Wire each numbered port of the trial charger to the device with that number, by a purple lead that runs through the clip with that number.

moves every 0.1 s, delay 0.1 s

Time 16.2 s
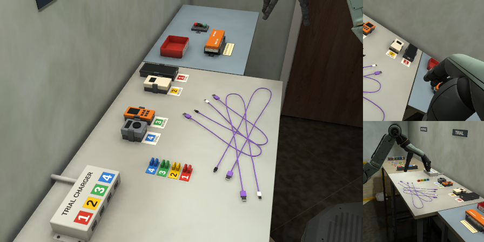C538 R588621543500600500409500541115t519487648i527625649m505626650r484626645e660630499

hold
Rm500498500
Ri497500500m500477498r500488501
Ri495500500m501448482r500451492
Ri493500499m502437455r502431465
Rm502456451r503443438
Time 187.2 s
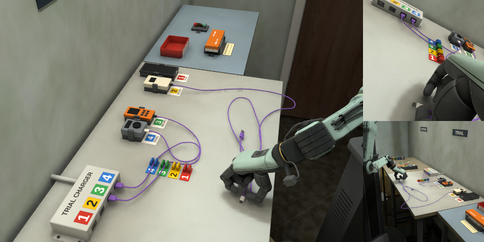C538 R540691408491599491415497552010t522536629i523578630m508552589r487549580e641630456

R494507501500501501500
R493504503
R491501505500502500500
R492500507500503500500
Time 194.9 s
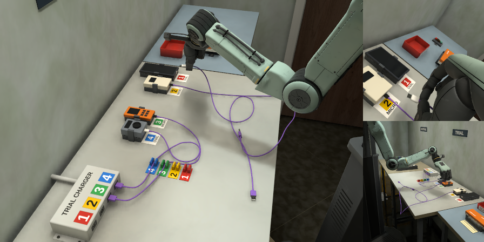C538 R507663533491599508511493599000t523547629i526564631m508554575r487551568e582632449

R507527534501509498500
R507527534501509498500
R507527534501508498500
R505527532501508498500
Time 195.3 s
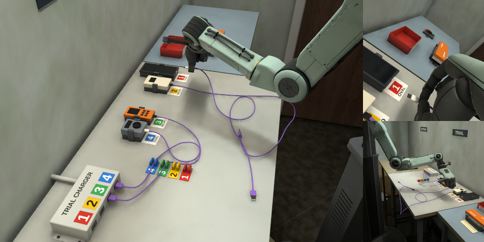C538 R511674549496599509524492597000t523547629i526564631m508554575r487551568e577629457

R500527528501507499500
R494526522501505499500
R488523514
R484517508
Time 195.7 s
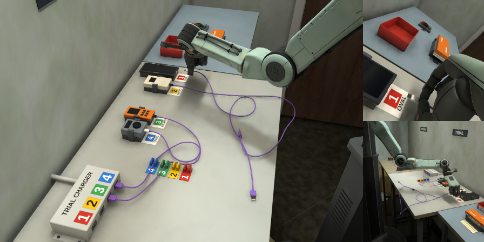C538 R511685561499600510532491594000t523547629i526564631m508554575r487551568e570623466

R485510503
R490504500
R495501500t500508496i500492496
Rt500505497i500495497
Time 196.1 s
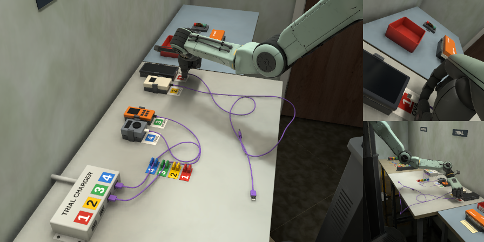C538 R506689562499599510532491594000t523547629i526563631m508554575r487551568e564618470

Rt500504498m500500501
R500500499r500500501
R499500499501501500500m500500502
R499500500504503501500
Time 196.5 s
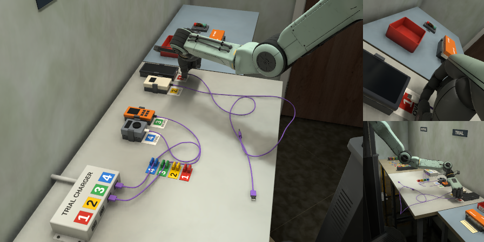C538 R505689562499599511533490594000t522547629i525563631m508554576r487551568e564618471

R498500501505503502500
R497500500
R497500500
R497500501501500500500
